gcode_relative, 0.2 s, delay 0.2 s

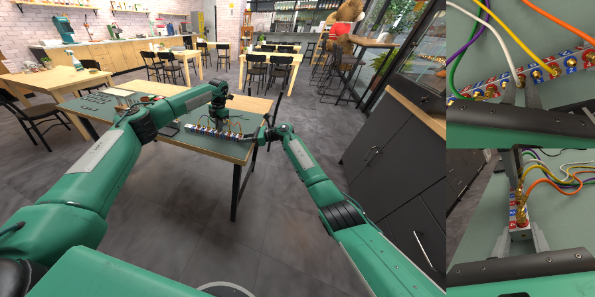R 767 91 20, 9 92 -38, 100 -9 0, 35. L 785 221 49, -1 0 -100, -60 -80 0, 15. Camera 140 23 472, 74 20 -64, 26 -97 0

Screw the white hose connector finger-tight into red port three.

T1 G91 G1 X0.0 Y0.0 Z0.0 A0.0 B0.0 C0.0 S24.4
T2 G91 G1 X0.6 Y0.3 Z0.2 A0.0 B0.0 C23.0 S30.1
